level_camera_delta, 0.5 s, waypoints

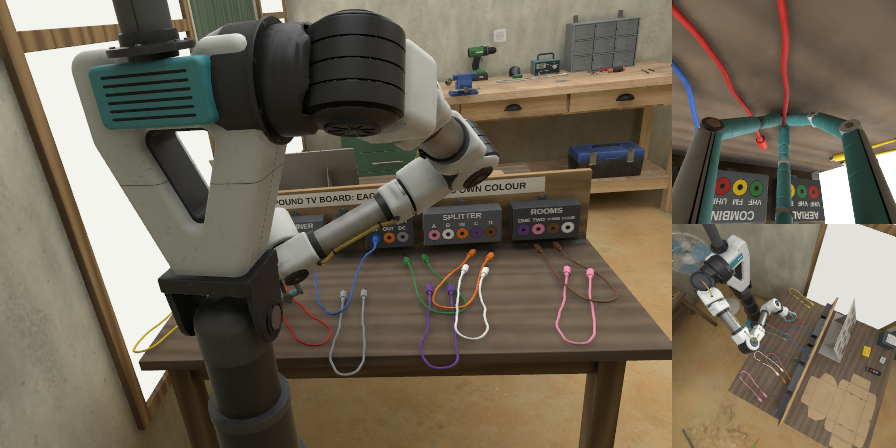R -212 602 990, -19 82 54, -96 -28 8, 5, tips 0 -10 199, 8 5 199, -7 4 199. Base. Camera 616, -5 40 92, 99 11 0

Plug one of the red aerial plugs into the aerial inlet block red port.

R499489503493487495531t500482501i513506501m488507500 B500500500
